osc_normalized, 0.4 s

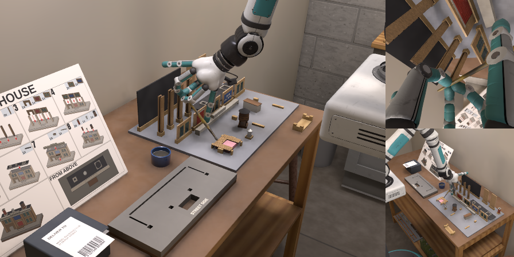R 627 -26 133, 65 25 -72, -18 97 17, 3, tips 0 -8 132, 100 -32 140, 6 8 133, -6 8 133, -100 -33 140. Base. Camera -16 952 690, 45 -74 -49, -84 -54 4

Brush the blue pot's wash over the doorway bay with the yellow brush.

[-0.086, -0.030, -0.016, 0.000, 0.000, 0.000, 1.00, 0.000, 0.000, 0.000, 0.000, 0.000, 0.000, 0.000, 0.000, 0.000, 0.000, 0.000, 0.000, 0.000, 0.000, 0.000, 0.000, 0.000, 0.000]
